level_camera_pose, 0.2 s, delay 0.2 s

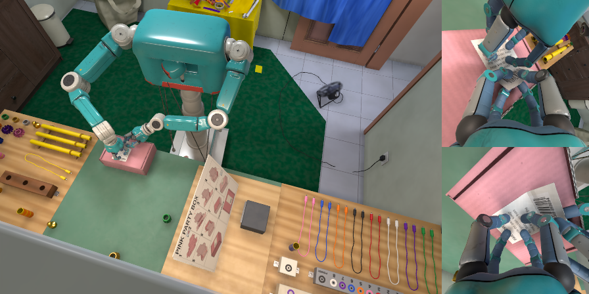R -495 1164 575, 0 100 -1, 100 0 -3, 28, tips 0 -21 123, 21 0 123, 0 21 123, -20 0 123. L -462 1153 631, -81 53 -25, -53 -84 -6, 14, tips 0 15 123, 15 0 123, 0 -13 122, -14 0 121. Base. Camera 1253, 1 88 47, 100 -1 0
R376791394500600499600500497028t500500500i500500500m500500500r500500500 L384788408419553475447416494014t500500500i500500500m500500500r500500500 B500500500

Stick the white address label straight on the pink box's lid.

R376794394500600501600500497032t500498501m500501501r494500502 L385788409419553476447416494018m500497501r493500503
